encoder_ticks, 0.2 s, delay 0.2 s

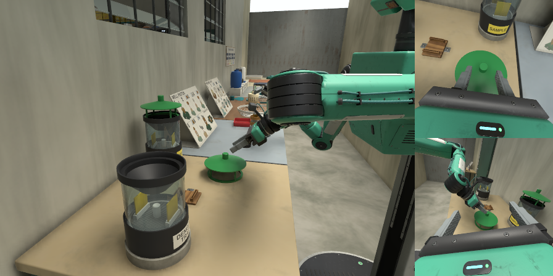R joints 2 30 20 136 -78 70 -57, 438 -225 1112, 42 91 -7, 84 -36 40, 110. L joints 93 20 -110 120 30 -82 -74, 572 -4 963, 78 -10 -62, -13 -99 -1, 52. Torso joints 638. Base. Camera 567 873 1290, 12 -94 -32, -99 -12 -1
2069,2391,2275,3590,1158,2840,1399,110,3101,2272,796,3410,2387,1119,1203,52,638,0,0,2048

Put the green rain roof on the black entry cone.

2069,2391,2275,3591,1158,2840,1399,110,3077,2266,782,3355,2360,1162,1193,52,638,0,0,2048
